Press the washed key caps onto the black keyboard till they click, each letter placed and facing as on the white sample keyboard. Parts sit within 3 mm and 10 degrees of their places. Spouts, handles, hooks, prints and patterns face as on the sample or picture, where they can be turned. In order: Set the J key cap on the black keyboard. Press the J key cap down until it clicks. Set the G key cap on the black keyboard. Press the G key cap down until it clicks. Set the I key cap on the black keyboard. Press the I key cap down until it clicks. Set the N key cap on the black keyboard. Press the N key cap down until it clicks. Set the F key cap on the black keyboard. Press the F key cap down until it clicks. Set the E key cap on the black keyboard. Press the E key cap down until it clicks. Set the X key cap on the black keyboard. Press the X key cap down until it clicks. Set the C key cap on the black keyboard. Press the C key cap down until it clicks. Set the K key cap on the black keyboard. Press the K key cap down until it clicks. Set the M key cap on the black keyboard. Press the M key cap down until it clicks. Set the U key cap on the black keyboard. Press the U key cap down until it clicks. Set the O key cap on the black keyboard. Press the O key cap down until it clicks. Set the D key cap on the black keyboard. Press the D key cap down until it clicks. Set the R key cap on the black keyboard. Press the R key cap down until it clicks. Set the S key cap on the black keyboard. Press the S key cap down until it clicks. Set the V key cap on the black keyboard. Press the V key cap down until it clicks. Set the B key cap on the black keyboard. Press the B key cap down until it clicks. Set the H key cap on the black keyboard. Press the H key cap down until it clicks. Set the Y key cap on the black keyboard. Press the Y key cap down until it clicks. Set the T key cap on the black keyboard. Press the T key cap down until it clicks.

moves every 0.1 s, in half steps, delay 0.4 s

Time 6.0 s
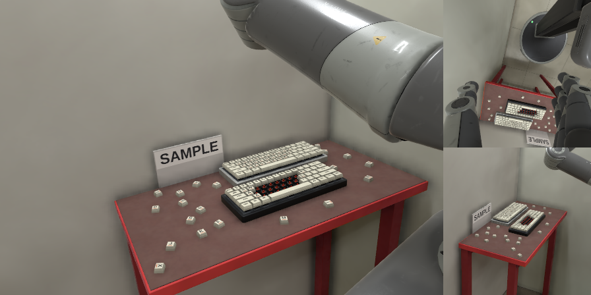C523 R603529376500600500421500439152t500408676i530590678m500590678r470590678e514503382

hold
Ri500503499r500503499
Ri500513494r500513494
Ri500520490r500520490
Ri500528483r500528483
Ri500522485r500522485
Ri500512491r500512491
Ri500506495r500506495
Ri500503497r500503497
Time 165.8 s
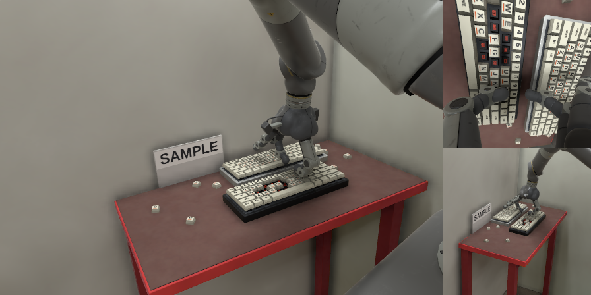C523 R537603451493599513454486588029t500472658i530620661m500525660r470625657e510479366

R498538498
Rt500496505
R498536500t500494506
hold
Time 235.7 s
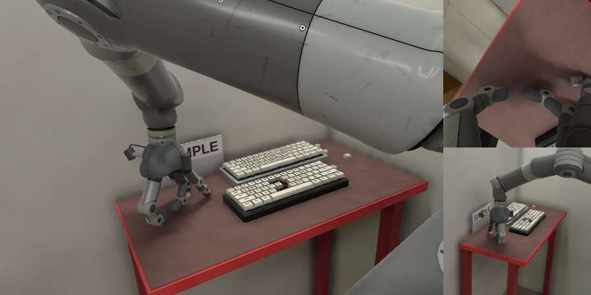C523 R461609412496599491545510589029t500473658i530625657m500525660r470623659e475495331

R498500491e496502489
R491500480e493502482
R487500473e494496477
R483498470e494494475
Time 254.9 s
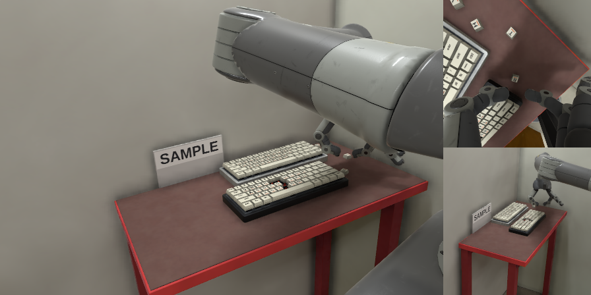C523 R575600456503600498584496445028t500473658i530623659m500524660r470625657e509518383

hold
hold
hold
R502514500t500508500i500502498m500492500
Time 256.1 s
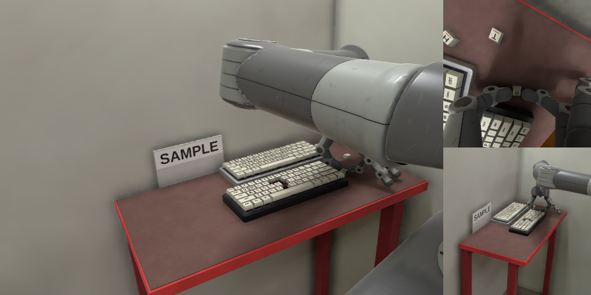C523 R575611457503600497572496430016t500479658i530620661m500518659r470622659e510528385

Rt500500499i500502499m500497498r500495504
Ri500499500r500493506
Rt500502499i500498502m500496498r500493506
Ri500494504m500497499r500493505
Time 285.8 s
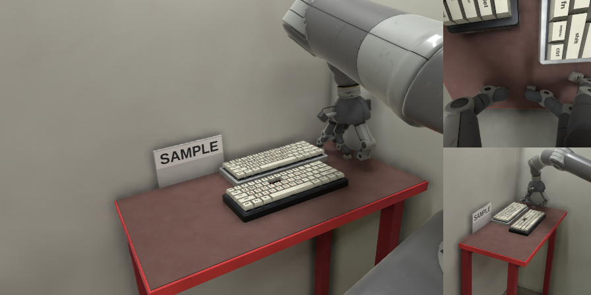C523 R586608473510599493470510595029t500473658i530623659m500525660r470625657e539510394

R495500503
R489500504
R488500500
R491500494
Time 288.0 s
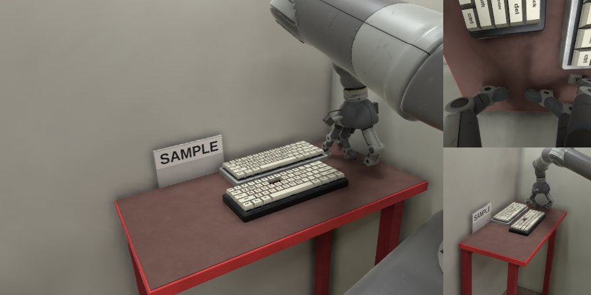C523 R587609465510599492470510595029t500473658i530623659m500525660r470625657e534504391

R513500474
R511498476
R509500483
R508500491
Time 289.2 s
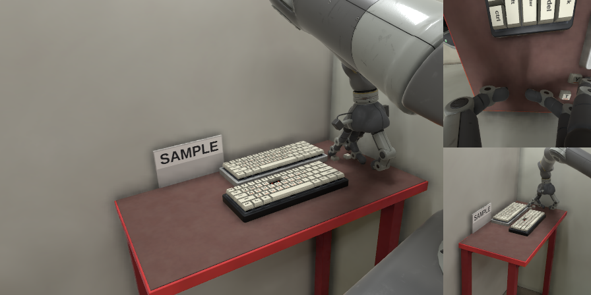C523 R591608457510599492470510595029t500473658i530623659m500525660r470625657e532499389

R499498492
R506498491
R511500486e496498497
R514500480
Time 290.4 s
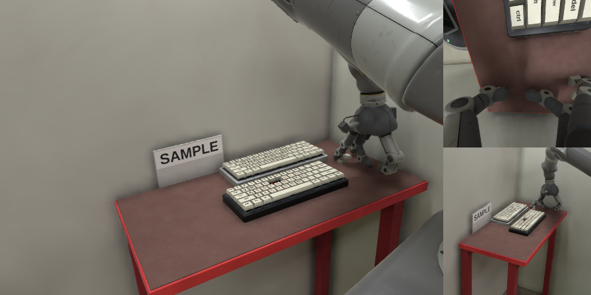C523 R593608451510599492470510595029t500473658i530623659m500525660r470625657e531496387

R500490500
R500482500
R500476500
R497474504
R488470520504502503500
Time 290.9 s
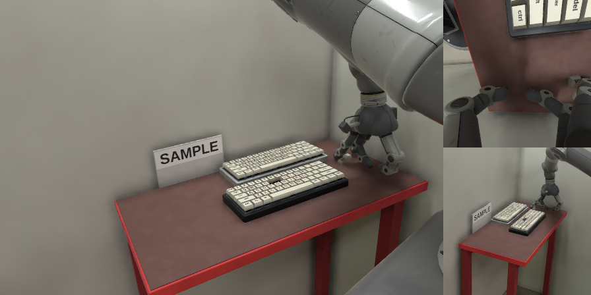C523 R593608451510599492470510595029t500473658i530623659m500525660r470625657e531496387

R477468538505504505500
R468476551507506507500e505506505
R463490558509508508500e504516509
R463500560509508508500e506522511
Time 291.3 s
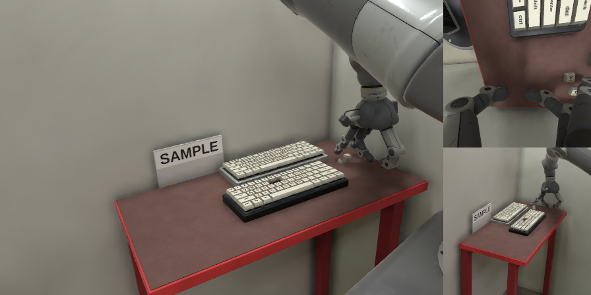C523 R593604451510599492470510595029t500473658i530623659m500525660r470625657e531493386

R465506557511508508500
R469518549509506508500
R476526540507504505500
R485530524506502503500
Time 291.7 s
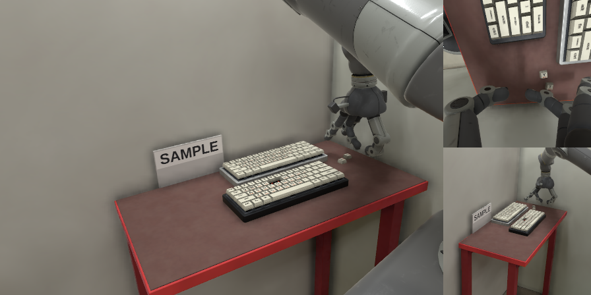C523 R586599462505600497474504596029t500473658i530623659m500525660r470625657e532494386

R492528511504502503500
R498520502
hold
R500502500
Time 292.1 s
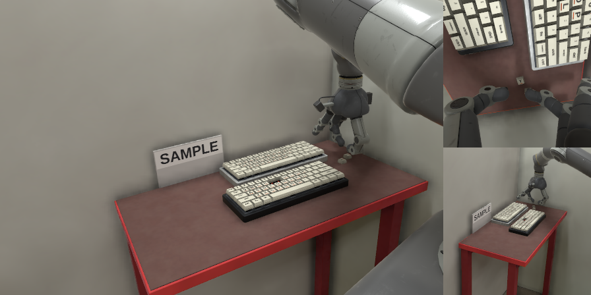C523 R579602473500600503478498598029t500473658i530623659m500525660r470625657e534500389

hold
hold
hold
R500514500500502500500t500503500i500502498m500496500
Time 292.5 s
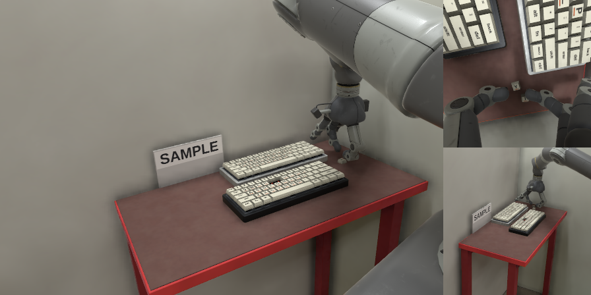C523 R578607474499600504479496598029t500473658i530623659m500525660r470625657e535502390

R500526500t500511500m500488500
R500526500500502500500
R500514498t500500499m500499499
R500504498t500500498i500499500m500498498r500495504
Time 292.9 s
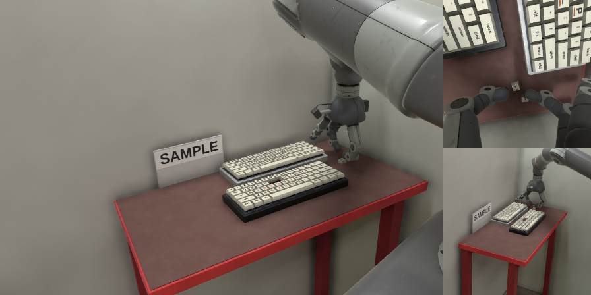C523 R578607474499600504479496598029t500473658i530623659m500525660r470625657e535502390

R500500500t500502500i500503497m500497500r500499500
Rt500503500r500501499
Rt500505500
Rt500501499i500504496m500499499r500501500
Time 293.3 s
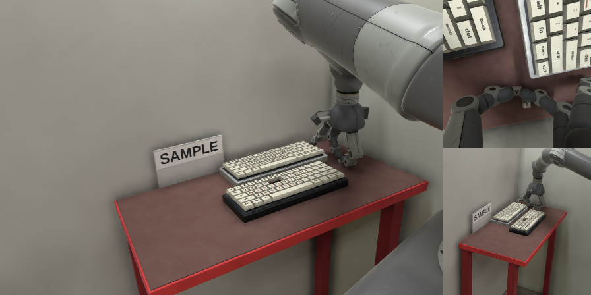C523 R579611474499600504480496598014t500480658i530622660m500517660r470625657e535505391

Rt500502499i500500499m500497498r500495504
Ri500499501m500496498r500493506
Rt500502499i500499501r500493506
Rr500492506
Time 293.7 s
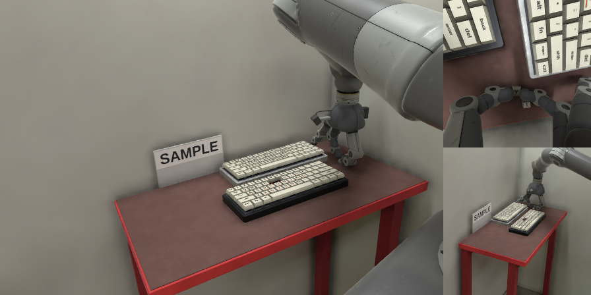C523 R578611474499600504480496598009t500482658i530621660m500514661r470625657e535505391

Ri500499500
hold
R500498500i500499501r500497502
R500496500i500495504
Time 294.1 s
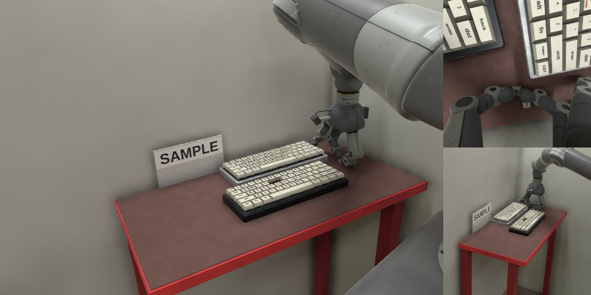C523 R578611474499600504480496598009t500482658i530618663m500514660r470618662e535505391

R500492500
R498484500i500499501
R494468497500504500500i500501499r500499501e487486492
R489456492500510500500
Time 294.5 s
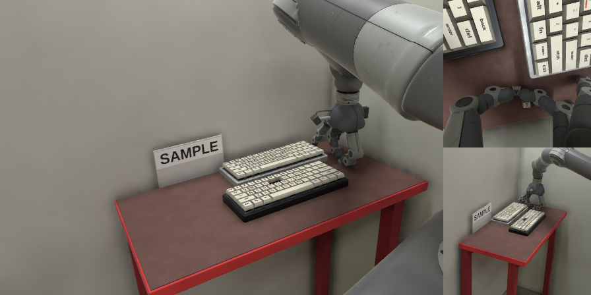C523 R578611474499600504480496598009t500482658i530617663m500514660r470612667e535505391

R471452479500522500500i500502499
R451456467500536500500i500499500
R433472455500548498500
R424490448500554498500e411490453
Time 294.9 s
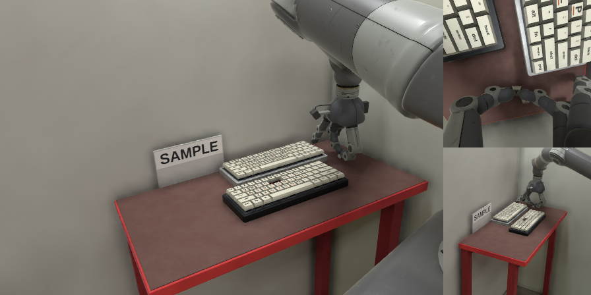C523 R578606474499600504483496598009t500482658i530614666m500514660r470611668e534503390

R423500445500556500500i500497502e410500449
R422500447500556500500e416504448
R422500447500558500500e419508444
R420500447500558500500e421514441
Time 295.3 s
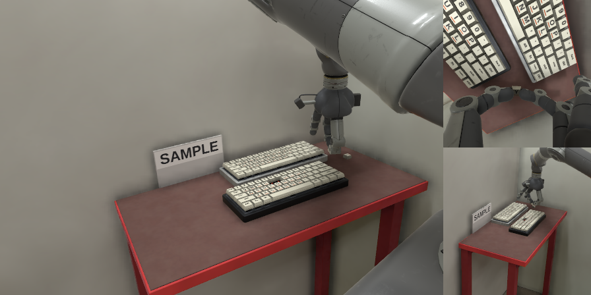C523 R566598466501600505513494599009t500482658i530613666m500514660r470611668e522495383

R420500447498556500500e426518440
R424502448498556500500
R429504453500552500500
R439508458500544500500
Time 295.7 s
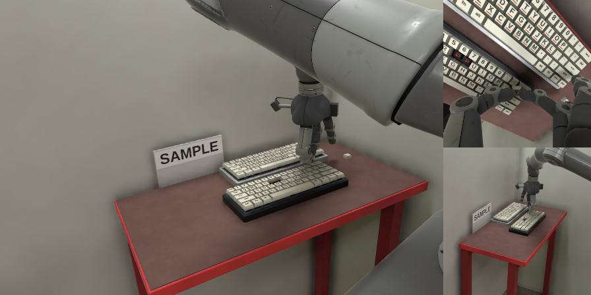C523 R549598454503600506554493584009t500482658i530610668m500514660r470611668e502496371

R455514469498532500500
R475520481498520500500
R489514492
R496506497
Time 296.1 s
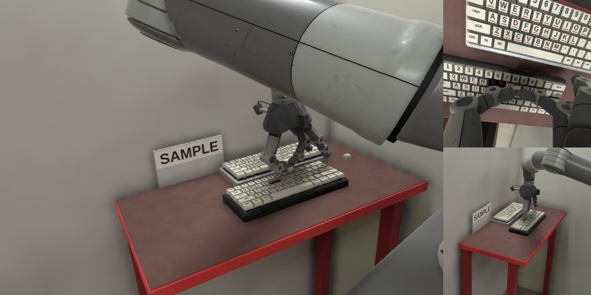C523 R532599443506600504583493555009t500482658i530610668m500514660r470611668e487500357

hold
R500502500500500500500
hold
R500500500
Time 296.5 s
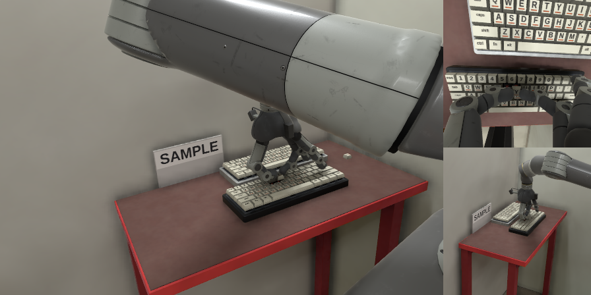C523 R527602439506600503590493544009t500482658i530610668m500514660r470611668e482504352

hold
R502504502501500496500
R499508504503498494500e487522492
R497508504503498496500e489518492
R500506500
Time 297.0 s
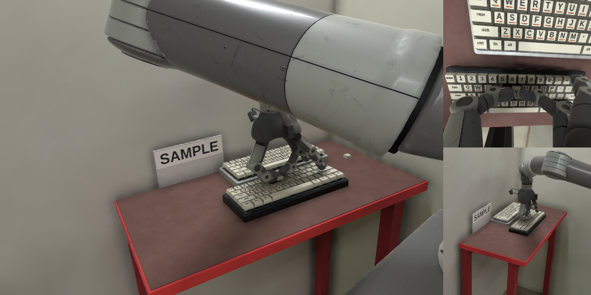C523 R527602439506600503590493544009t500482658i530610668m500514660r470611668e482504352

hold
hold
R500500500
hold
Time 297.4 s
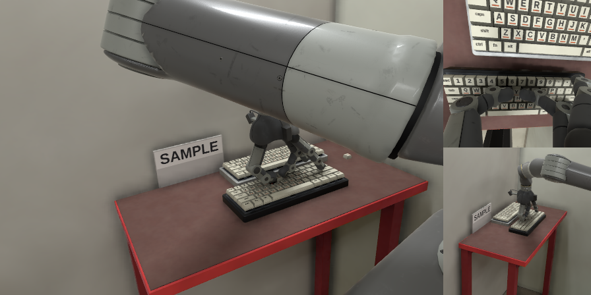C523 R527603439509599504589490544009t500482658i530610668m500514660r470611668e480507351

Rm500497499
Rt500501500m500499500
R500502500t500499500m500501500
Rt500497500m500502500
Rt500495500i500502499m500506500r500502499
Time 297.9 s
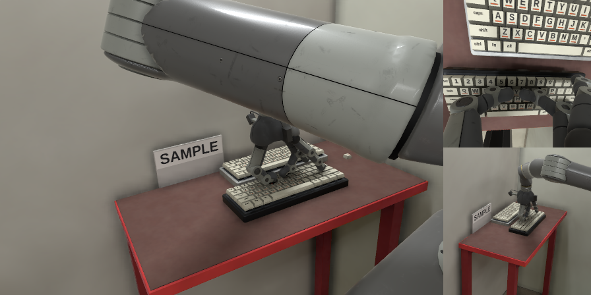C523 R527604439509599505589490544009t500482658i530610668m500514660r470611668e480507351

Rt500489501i500507495m500510500r500507495
R500498500500500498500t500488501i500510493r500510493
R502494500501500496500t500489501i500510492r500509492
R500492500503500494500t500492500i500507494r500507494
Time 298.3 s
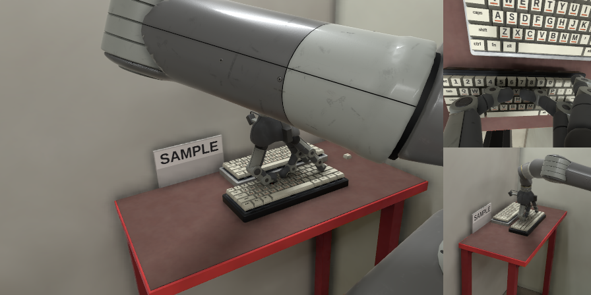C523 R527604439509599504589490544011t500481658i530610668m500515660r470611668e480507351

R502492500503500494500i500504496r500505496
R502494500503500496500t500502500i500503497r500503497
Rt500505500r500504496
hold
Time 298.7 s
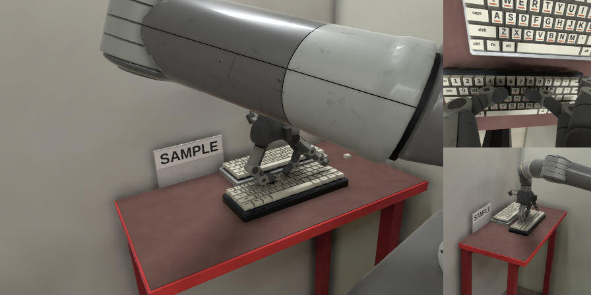C523 R528603439511599505589488544031t500470658i530620661m500524660r470619662e480507351

hold
R515500507i500501500
R528500511
R526500511
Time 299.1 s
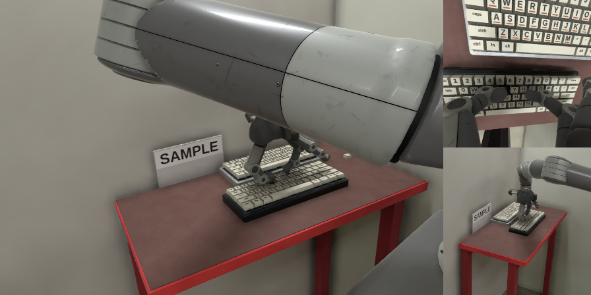C523 R528602440513599507589485544031t500471658i530624657m500524660r470623658e478508349

R515504507
R506512501500500498500
R502520498
R501530496501500496500
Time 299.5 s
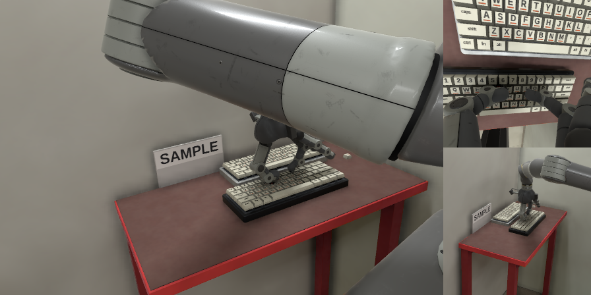C523 R532602441513599507589485544029t500472658i530625656m500524660r470625657e480507351

R503538496501500494500
R505536497t500498504
Rt500497505
Rt500496506
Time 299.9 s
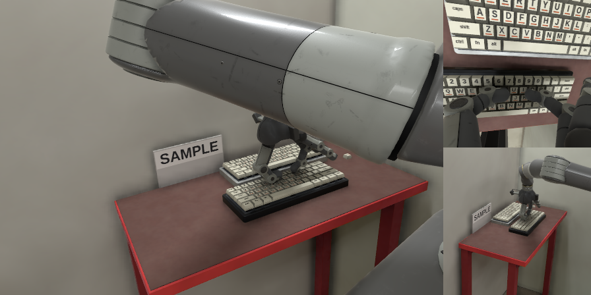C523 R533604442513599507589485544027t500474655i530625657m500524660r470625657e481508353

Rt500495507
R504530499t500495508
R506510501501500494500t500494509
R506490503501500496500e495502493
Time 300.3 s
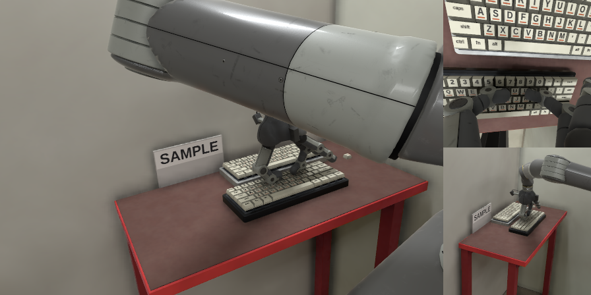C523 R532604441512599507589487544026t500475654i530625657m500524660r470625657e481508353

R508480503501496496500t500493508e497500495
R511476508501490496500e502492500
R530478524499476496500t500500499
R554486540496460497500t500503496
R566494549496450499500t500504495
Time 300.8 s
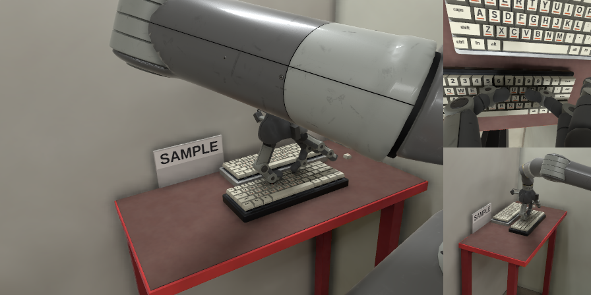C523 R533603442511599506589487544028t500473659i530625657m500524660r470625657e482507353

R568496551496446501500
R568498551496446499500e567482559
R570500553496446497500e567490555
R570500553496446497500e572492554
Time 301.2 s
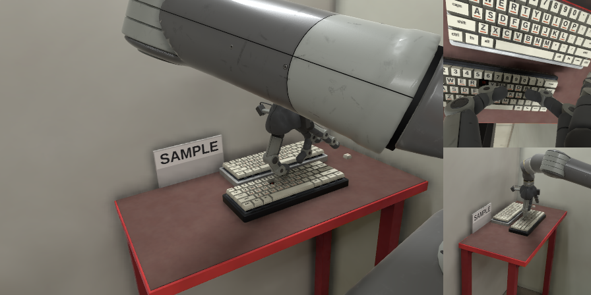C523 R540599447512599507579486560031t500470661i530625657m500524660r470625657e487503359

R570498551498444498500e572494550
R570498551498444498500e573498546
R568500551498446498500e575502544
R568502553498446498500
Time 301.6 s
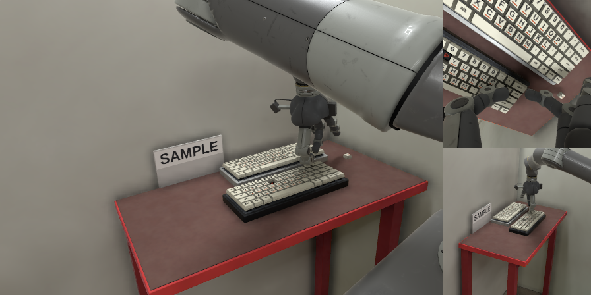C523 R555599458510599507547489587028t500473658i530625657m500524660r470625657e502498372

R566504551499448496500
R559514543499454496500
R546526535501462496500
R531534522500476498500
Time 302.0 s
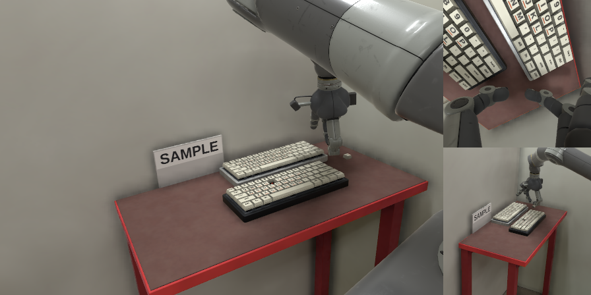C523 R570598470508599508506491599028t500473658i530625657m500524660r470625657e519498383

R514532511502488500500
R504522503
R500508500
hold
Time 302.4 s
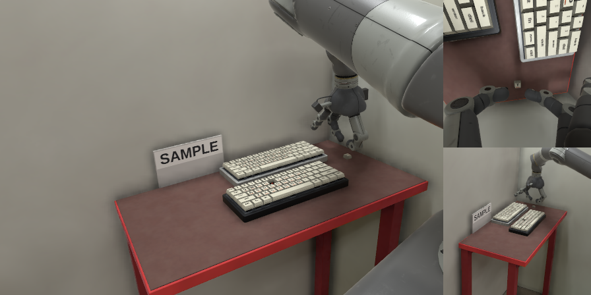C523 R583602480508599509471493595028t500473658i530625657m500524660r470625657e534502390

hold
R498516500t500503500m500495500
R498528500t500511500m500488500e493522505
R498526500e491520502
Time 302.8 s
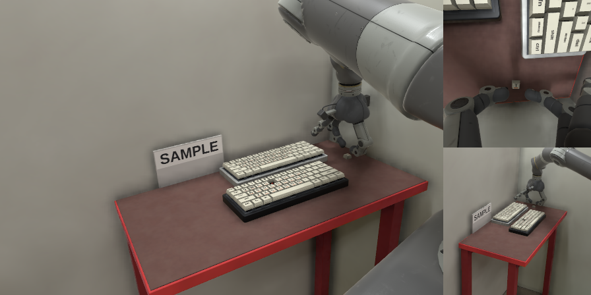C523 R585606481507599510466493594028t500473658i530625657m500524660r470625657e537505392

R498516500t500509499m500494499e500508502
Rt500502499m500497499
Rt500497499r500499501
Rt500497499i500497503m500495498r500495505
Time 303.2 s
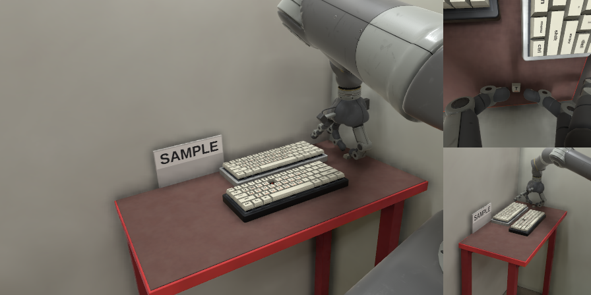C523 R585610481507599510466493594021t500476658i530625657m500520661r470625657e536507392

Rt500499499i500495505m500495498r500493506
Rt500501499i500494505r500493506
Ri500495504m500497499
Rr500495504
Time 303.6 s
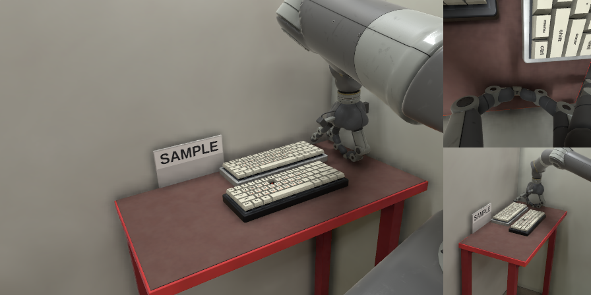C523 R585611481507599510466493594010t500482658i530625657m500515660r470625657e536508393

Ri500500499
hold
R500498500
R500496500
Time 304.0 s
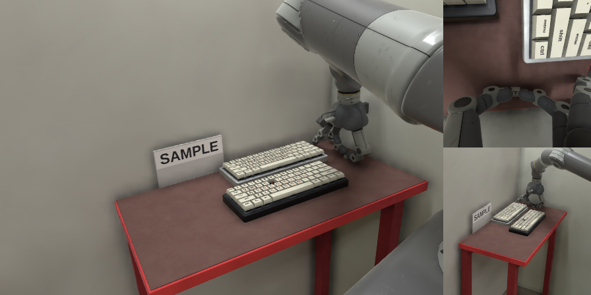C523 R585612481507599510466493594010t500480658i530616664m500513660r470617663e536508393

R500492500
R500486498
R496474497500502498500
R491462494500506498500
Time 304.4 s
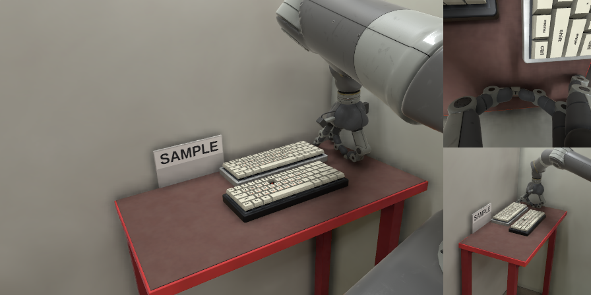C523 R585611481507599510466493594010t500480658i530611668m500513660r470614666e536508393

R479454484498514500500
R464452473498524500500
R444468461500536500500
R431484453500546500500e419490463
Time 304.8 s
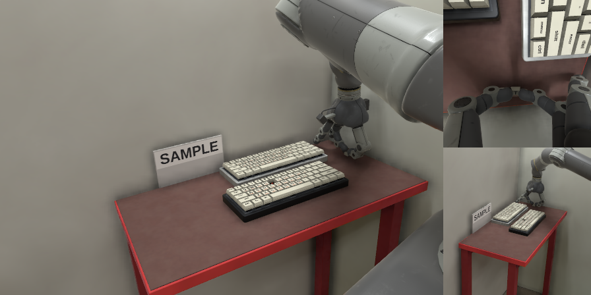C523 R584608481508599511467493594010t500480658i530611668m500513660r470614666e536506392

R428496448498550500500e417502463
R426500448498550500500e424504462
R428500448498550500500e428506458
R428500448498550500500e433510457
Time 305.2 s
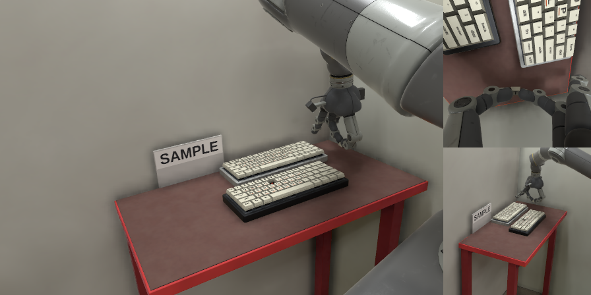C523 R577599475509599509484492598010t500480658i530611668m500513660r470614666e526499386

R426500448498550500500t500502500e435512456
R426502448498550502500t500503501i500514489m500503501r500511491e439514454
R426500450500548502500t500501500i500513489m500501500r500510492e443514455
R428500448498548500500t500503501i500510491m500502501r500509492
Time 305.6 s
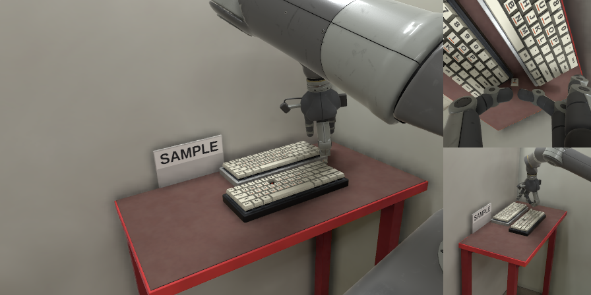C523 R561598464512599505523492597007t500481657i530611668m500511659r470614666e509499377

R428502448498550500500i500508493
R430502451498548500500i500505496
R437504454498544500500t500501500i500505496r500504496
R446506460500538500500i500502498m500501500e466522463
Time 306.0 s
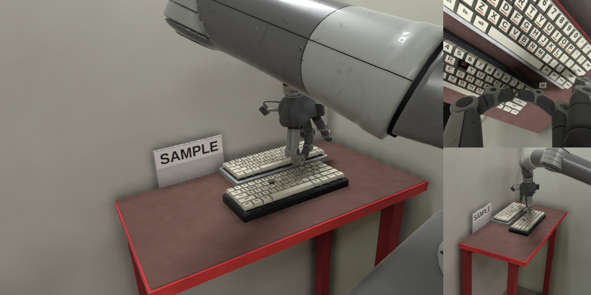C523 R544598452512599500557493581006t500483657i530618663m500512659r470621660e494502367

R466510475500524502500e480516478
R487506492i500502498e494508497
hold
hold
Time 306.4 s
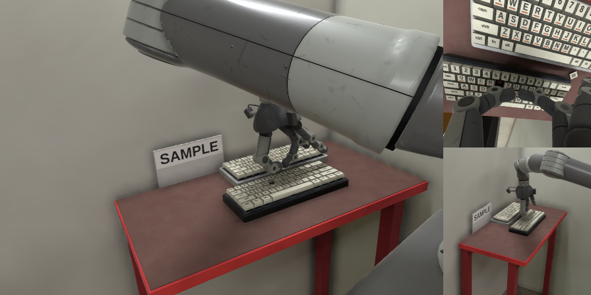C523 R529599441512599495583492555004t500485658i530624658m500512660r470621660e484505356

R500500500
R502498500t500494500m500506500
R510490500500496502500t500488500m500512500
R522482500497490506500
